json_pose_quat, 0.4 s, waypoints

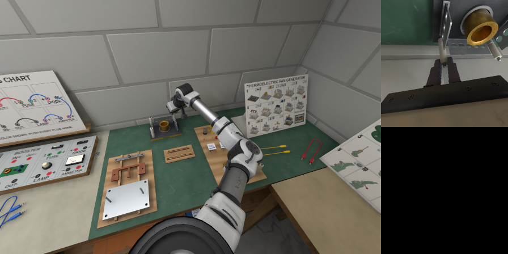R 920 -16 88, 49 25 -84, -46 89 0, 15. Base. Camera 252 -12 594, 72 -11 -69, -15 -99 0
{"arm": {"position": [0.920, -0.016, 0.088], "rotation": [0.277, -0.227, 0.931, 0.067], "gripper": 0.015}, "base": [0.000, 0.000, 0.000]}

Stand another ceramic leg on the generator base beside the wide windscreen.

{"arm": {"position": [0.920, -0.016, 0.077], "gripper": 0.008}}
